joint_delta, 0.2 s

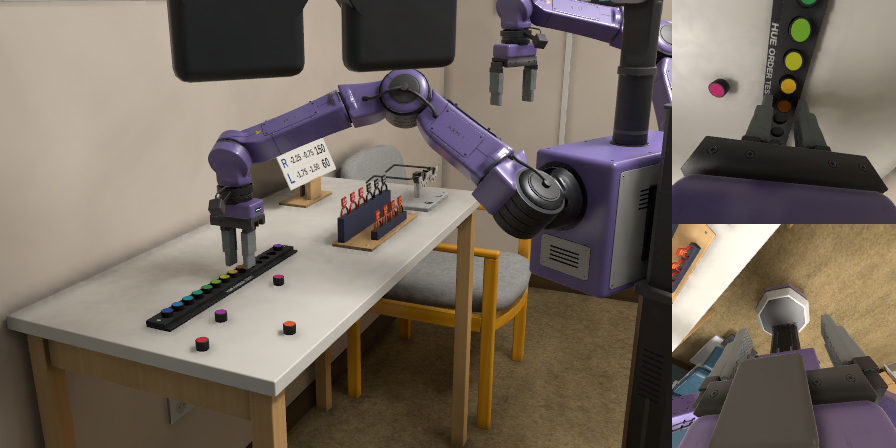R joints 149 24 70 84 95 130 -170, 416 -80 1094, 0 0 -100, 0 -100 0, 94. L joints 132 15 -52 72 55 -82 -97, 459 613 836, 0 0 -100, 86 50 0, 31. Torso joints 558. Base. Camera -726 1169 1309, 80 -53 -30, -56 -83 -2

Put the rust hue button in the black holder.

R501500500499500501499500 L548485461543498482474503 B500500500
